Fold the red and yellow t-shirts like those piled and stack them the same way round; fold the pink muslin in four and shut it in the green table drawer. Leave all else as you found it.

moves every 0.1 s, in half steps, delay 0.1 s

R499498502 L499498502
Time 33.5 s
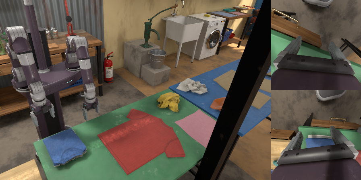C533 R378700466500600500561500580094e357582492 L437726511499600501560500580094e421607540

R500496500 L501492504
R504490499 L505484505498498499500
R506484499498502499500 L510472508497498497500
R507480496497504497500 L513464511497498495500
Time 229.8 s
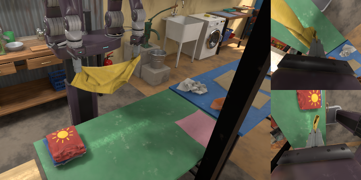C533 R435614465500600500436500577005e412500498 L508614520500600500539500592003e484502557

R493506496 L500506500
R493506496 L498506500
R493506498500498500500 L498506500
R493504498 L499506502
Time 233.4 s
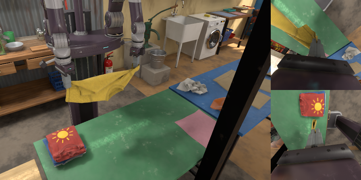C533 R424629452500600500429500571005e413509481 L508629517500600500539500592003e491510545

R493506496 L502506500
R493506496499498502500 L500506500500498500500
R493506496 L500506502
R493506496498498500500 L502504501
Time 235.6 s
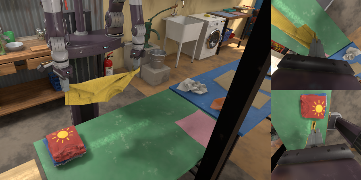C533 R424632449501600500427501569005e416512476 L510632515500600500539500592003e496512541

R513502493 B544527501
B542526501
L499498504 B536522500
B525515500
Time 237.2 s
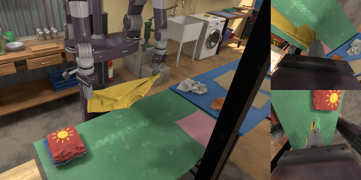C533 R453632438500600500427500568005e443512465 L539633504500600500538500592003e523512531

R500502500 L502502501
R499510502e500512500 L503510503e502510501
R497520503e499522502 L501520504e500522502
R497530503e499534502 L501530506e499534502
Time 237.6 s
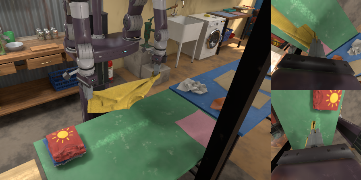C533 R453634438500600500427500568005e443513465 L539634504499600500539501592003e523513530

R499540502e500542498 L501540504e502542500
R499548502e502548493 L501550504e504548493
R498548500e502546493 L502548501e503546495
R498542500e500542498 L502542501e500542500
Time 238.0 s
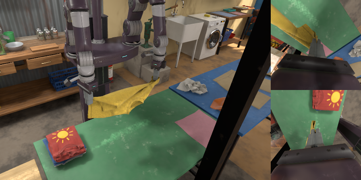C533 R453643438500600500427500568005e443522464 L539643504499600500539501592003e524522530

R498540500e500542500 L501540504e500542500
R499540502e500542500 L499540506e500542500
R499538502e500542500 L501540504e500542500
R498538500e500542500 L503540503e502542500
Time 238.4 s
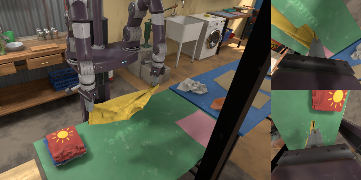C533 R453653438500600500427500568005e444532464 L539653504499600500539501592003e524532530

R498538500e498542499 L503538503e500540500
R498536500e499538502 L500536502e499538502
R498538500e498540500 L500538502e500540500
R498540500e500542498 L501540504e502542500
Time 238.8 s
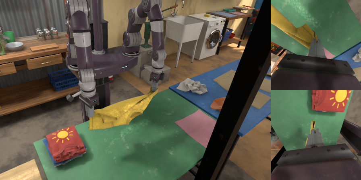C533 R453662438500600500427500568005e444541464 L539662504499600500539501592003e524541530

R498538500e500540500 L501540504e500540500
R498534500e499538502 L503536503e500538502
R499536502e498540500 L503536503e500540502
R499534502e499538502 L501534504e499538502
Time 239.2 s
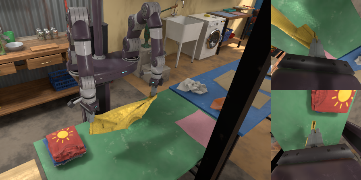C533 R453671438500600500427500568005e444550464 L539671504499600500539501592003e524550530

R498526500e496532507 L501526504e496532507
R498514500e496522507 L500516502e496522507
hold
hold
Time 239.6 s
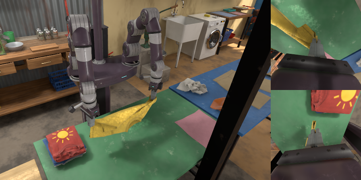C533 R453677438500600500427500568005e443557465 L539678504499600500539501592003e523557531

L503498503
hold
hold
hold
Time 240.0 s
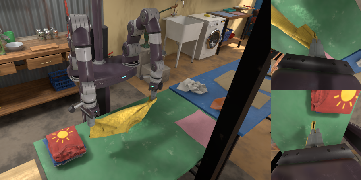C533 R453677438500600500427500568005e443557465 L539678504499600500539501592003e523557531

hold
hold
R507500496498500500500 L511498495500498498500
R520500489498500499500 L521498487497498497500
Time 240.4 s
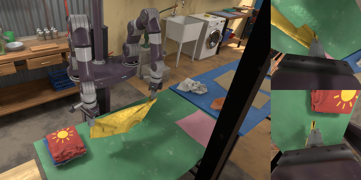C533 R453677438500600500427500568005e443557465 L539678504499600500539501592003e523557531

R532500480497498497500 L532500480497500497500
R541498474495498497500 L541500472497500497500
R550500467493500496500 L549500466495498495500
R557500464493500496500 L556498458492498492500
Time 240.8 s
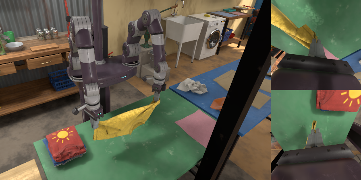C533 R460678434501600498427502568005e446559464 L545678499501600498539502592003e526559529

R564500458490498494500 L563498452492500492500
R567502453490498492500 L566500451492500492500
R565504454490500492500 L564502452492500492500
R561504454490500494500 L560502451492498492500
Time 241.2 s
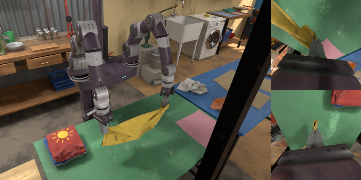C533 R474678425505600493427509567005e453563462 L558678489505600492539505592003e532564526

R559506453490500494500 L558506449492498492500
R558512451490500492500 L555510448490500492500
R556518450490500492500 L553516448490500492500
R550520451490500494500 L549520449490500492500
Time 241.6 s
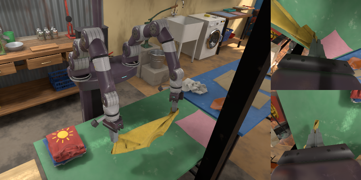C533 R487681414510599487427516567005e459569458 L571680477510599487539508592003e537570521

R540524460490500494500 L541522457492498492500
R530526470492500494500 L529524468492498492500
R517528484495500495500 L515528484
R503530497 L503532497
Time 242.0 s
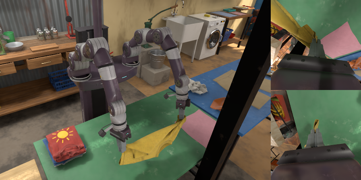C533 R497686405514597482428522566005e463578454 L580686468515597482539511591003e542579516

R494536508 L498536507500500500500
R489542513500500502500 L493540514500500502500
R486544518502500501500 L488544519502500501500
R485544522502500501500 L485544522502498501500
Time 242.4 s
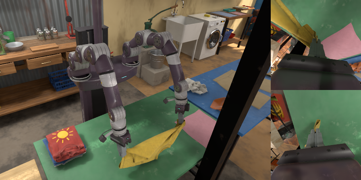C533 R496695405514597481428523566005e465584452 L580695468514597482540511591003e544584514

R481542525503500503500 L483540525503498503500
R478538528503500503500 L480538529505500503500
R470534538505500505500 L472534538507500504500
R462532548508500506500 L465532550508500506500
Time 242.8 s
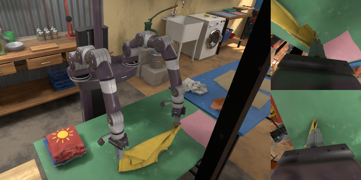C533 R493704410512598484428520567005e466589450 L576704473512598485539510592003e545589513

R455530560510498508500 L457530562510500506500
R449528570510498508500 L451530569510498508500
R446524573510500508500 L446526573510498508500
R444522573510500506500 L444522575510500506500
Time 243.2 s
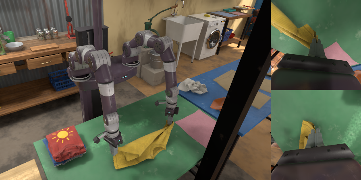C533 R483712423507599491427511567005e466590450 L566712486507599491539506592003e544590514

R450518566507500504500 L450518567507500504500
R458512555503500503500 L458512557
R459510553503500503500e497502503 L461510553503500503500e504500499
R453510563 L457512560505500503500
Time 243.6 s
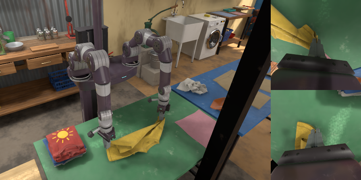C533 R472716437503600496427505568005e464590451 L555716500504600496539503592003e543590515

R446512573504500501500 L449514572505498503500
R443510578 L445512579
R442508576503500503500 L445508577502500501500
R448506568 L449506570
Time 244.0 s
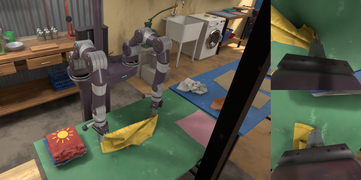C533 R461718452502600498427503568005e462592451 L544719515502600498538501592003e543591517

R457504560 L457504560502500501500
R464504548502498501500 L466504547
R472502536 L473502535502498501500
R481500525 L483500523
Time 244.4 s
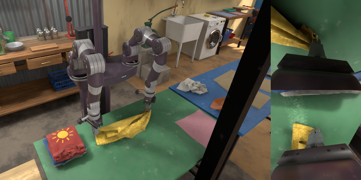C533 R452720465501600499427501568005e460595450 L535720528501600499539501592003e543594518

R492500510500500502500
L499500504
hold
L500498502
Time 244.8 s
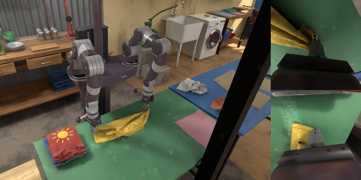C533 R449720468500600500426500568005e459596450 L532720530500600500538500592003e543594518

hold
hold
hold
R498498500500500500530
hold
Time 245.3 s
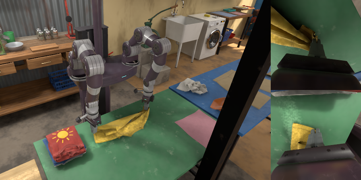C533 R449720468500600500427500568005e459596450 L532720530500600500538500592003e543594518

hold
hold
hold
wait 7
R499496502
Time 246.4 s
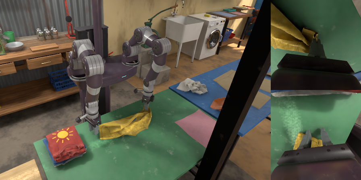C533 R449720467500600500426500568035e459596450 L532720530500600500538500592003e543594518

R498494500
R500492500
R500492502
R500492502
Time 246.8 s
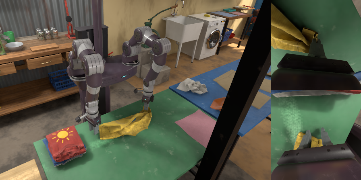C533 R449719467500600500426500568035e459595450 L532720530500600500538500592003e543594518

R500490500
R500488500
R500482500
R500476500
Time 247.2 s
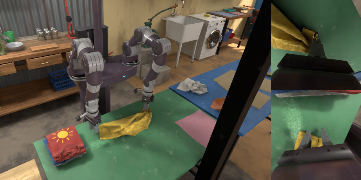C533 R449717467500600500427500568035e459593451 L532720530500600500538500592003e543594518

R502470500
R506466499
R506462499
R508458498
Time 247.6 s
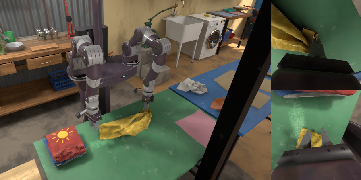C533 R450710467500600500427500568035e458586453 L532720530500600500538500592003e543594518

R510458498500502500500
R514458497
R529452491500504500500
R546446487500506500500
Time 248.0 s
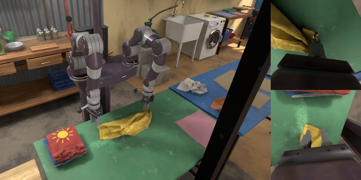C533 R453700466500600500427500569035e457575459 L532720530500600500538500592003e543594518

R565444486
R578442483502504500500
R584442482502506500500
R588448481500506500500
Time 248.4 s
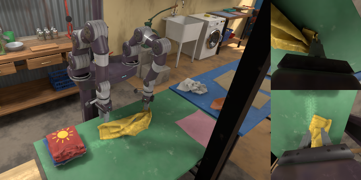C533 R468688462500600500430500572035e460563470 L533720530500600500538500592003e543594518

R585458484500506500500
R575468486502506500500
R565476488502506500500
R559482490500506498500
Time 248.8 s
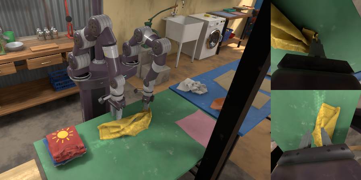C533 R486679459499600500434499575035e464559478 L533720530500600500538500592003e543594518

R557484490500504498500
R556486493500504498500
R550488494500506498500
R544490494
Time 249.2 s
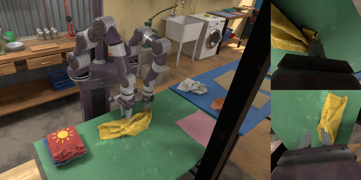C533 R499676457500600500437500577035e468560479 L533720530500600500538500592003e543594518

R534494496500504500500
R529496499500504500500
R522496499
R514498499500502498500
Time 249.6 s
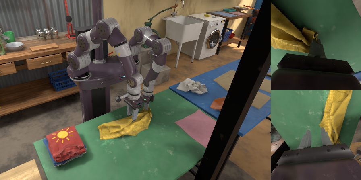C533 R507675456499600500439500579035e472563480 L533720530500600500538500592003e543594518

R508498500
hold
hold
R494502501
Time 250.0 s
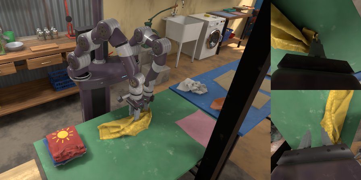C533 R509675456500600500440500580035e473563480 L533720530500600500538500592003e543594518

R480510503500504500500
R464520503500508500500
R445532503500514500500
R430544507500518500500
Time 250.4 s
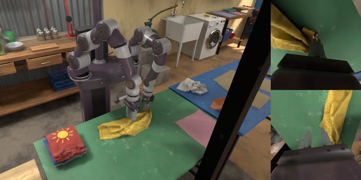C533 R503678456500600500443500582035e472563479 L533720530500600500538500592003e543594518

R426550508500520500500
R430550507500520500500
R434550508500518500500
R440550508500518500500
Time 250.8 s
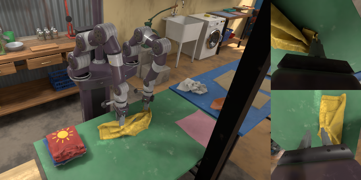C533 R488690457500600500456500590035e470567474 L533720530500600500538500592003e543594518

R444552507500516500500
R449552508500512500500
R452552507500510500500
R453552509500510500500
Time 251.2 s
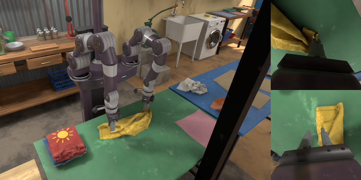C533 R476702458500600501467499594035e469575467 L533720530500600500538500592003e543594518

R455554511500510498500
R462552511500510498500
R473540508500508500500
R483526504498506500500
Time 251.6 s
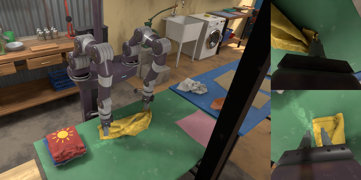C533 R467714460500600501474499596035e467586461 L532720530500600500538500592003e543594518

R491512504
Re457508560
R500498502500500500500
Re447506568
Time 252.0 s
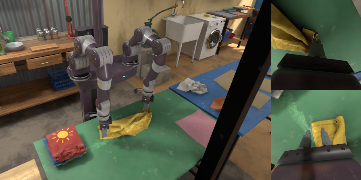C533 R466716460500600500476500597035e467590459 L532720530500600500538500592003e543594518

Re447506568
Re447506568
Re447506568
R498500500
R498500499e446506566
Re446506566
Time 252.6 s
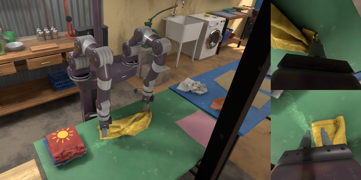C533 R466717460500600501476499597035e467590459 L533720530500600500538500592003e543594518

hold
R499494502
hold
hold
